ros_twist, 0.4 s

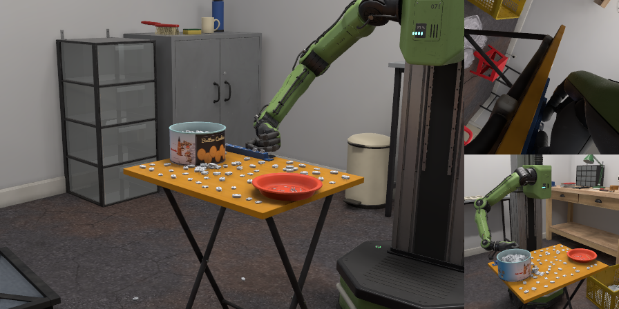R 349 -417 27, 99 -6 -10, 6 100 2, 7, tips 16 31 106, 18 62 108, 6 44 65, -10 43 57. Base. Camera 1784 603 444, -77 -59 -24, -61 79 1

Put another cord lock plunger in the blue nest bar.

twist: {linear: {x: -0.009, y: 0.003, z: 0.030}, angular: {x: 0.03, y: 0.00, z: 0.14}}
gripper: {position: 0.009}
thumb: {thumb_x: 0.001, thumb_y: 0.001, thumb_z: -0.001}
index: {index_x: 0.000, index_y: 0.003, index_z: 0.000}
middle: {middle_x: 0.000, middle_y: -0.001, middle_z: 0.004}
ring: {ring_x: 0.000, ring_y: -0.003, ring_z: 0.003}
cmd_vel: {linear: {x: 0.000, y: 0.000}, angular: {z: 0.000}}
